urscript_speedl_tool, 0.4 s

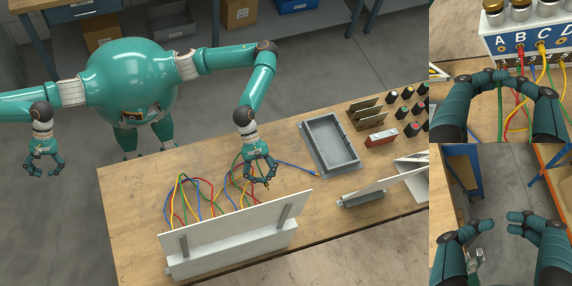R -570 1291 612, -13 82 -56, -98 -19 -4, 18, tips 0 -18 129, 12 17 131, -12 17 130. L 171 1287 588, 31 64 -70, -95 20 -24, 0, tips 0 11 130, 12 5 128, -12 -14 132. Base. Camera 2390, 0 87 50, 100 0 0

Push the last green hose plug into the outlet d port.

speedl(in_tool([0.000, 0.000, 0.000, 0.00, 0.00, 0.00]), a=5) # right
rq_move(217) # right
set_thumb([0.000, 0.000, 0.000]) # right
set_index([0.000, 0.000, 0.000]) # right
set_middle([0.000, 0.000, 0.000]) # right
speedl(in_tool([0.049, 0.212, 0.022, -0.18, 0.02, 0.15]), a=5) # left
rq_move(255) # left
set_thumb([0.000, 0.000, 0.000]) # left
set_index([0.000, 0.000, 0.000]) # left
set_middle([0.000, 0.000, 0.000]) # left
set_base([0.000, 0.000, 0.000])
